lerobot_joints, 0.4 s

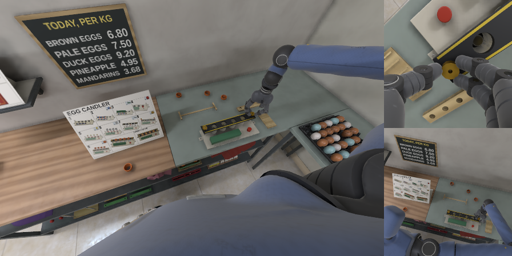R joints 91 75 -108 113 -74 -7 73, 586 -539 97, 0 0 -100, 59 81 0, 17, tips 0 -20 176, 15 20 178, -15 20 177. Torso joints 808. Base. Head -14 56. Camera 123 -27 791, 54 -13 -83, -25 -97 0
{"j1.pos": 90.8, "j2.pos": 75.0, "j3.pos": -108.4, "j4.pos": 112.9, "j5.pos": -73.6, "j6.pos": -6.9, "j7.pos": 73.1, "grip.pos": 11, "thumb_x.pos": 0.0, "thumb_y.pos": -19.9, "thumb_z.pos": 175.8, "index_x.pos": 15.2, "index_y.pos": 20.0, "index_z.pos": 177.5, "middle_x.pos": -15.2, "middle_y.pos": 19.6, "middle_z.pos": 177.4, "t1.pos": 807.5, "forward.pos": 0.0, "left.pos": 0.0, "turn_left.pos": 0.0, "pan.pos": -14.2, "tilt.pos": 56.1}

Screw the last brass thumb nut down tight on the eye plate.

{"j1.pos": 93.1, "j2.pos": 74.8, "j3.pos": -111.4, "j4.pos": 113.2, "j5.pos": -72.7, "j6.pos": -6.6, "j7.pos": 117.3, "grip.pos": 1, "thumb_x.pos": 0.0, "thumb_y.pos": -10.6, "thumb_z.pos": 172.6, "index_x.pos": 15.2, "index_y.pos": 14.7, "index_z.pos": 176.3, "middle_x.pos": -15.2, "middle_y.pos": 10.9, "middle_z.pos": 174.5, "t1.pos": 807.3, "forward.pos": 0.0, "left.pos": 0.0, "turn_left.pos": 0.0, "pan.pos": -14.2, "tilt.pos": 56.1}
